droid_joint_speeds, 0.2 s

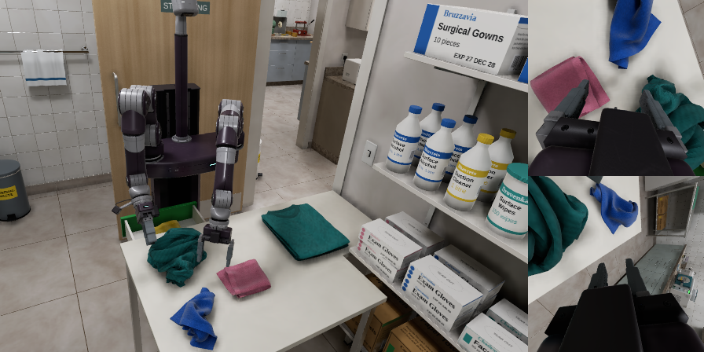R joints 24 14 51 115 -23 -48 -90, 444 -290 985, 75 -2 -66, 66 -2 75, 36. L joints -29 51 29 61 11 18 -19, 548 -101 910, 29 -23 -93, -62 -79 0, 94. Torso joints 791. Base. Camera 1437 -533 1815, -72 49 -48, 51 85 10

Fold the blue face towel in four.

[-0.05, 0.35, -0.27, -0.47, 0.38, 0.73, 0.10, 0.62, 0.00, 0.00, 0.00, 0.00, 0.00, 0.00, 0.00, 0.00, 0.000, 0.000, 0.000, 0.00]
